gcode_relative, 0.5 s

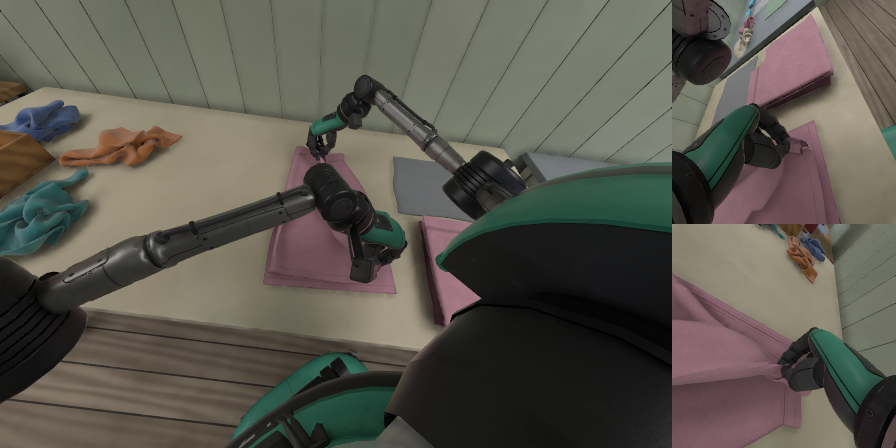R 606 -367 51, 1 0 -100, 71 71 1, 0, tips 9 49 120, 18 57 125, 3 61 127, -13 53 122, -27 54 110. L 244 -264 66, 0 0 -100, 37 93 0, 0, tips 15 -48 120, 18 -61 125, 5 -58 124, -12 -54 122, -27 -56 109. Base. Head -35 45. Camera 132 -47 461, 46 -41 -79, -57 -82 9

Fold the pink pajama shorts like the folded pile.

T1 G91 G1 X5.1 Y6.8 Z-4.6
T2 G91 G1 X-0.5 Y-0.2 Z0.2 A0.0 B0.0 C-0.2 S0.0
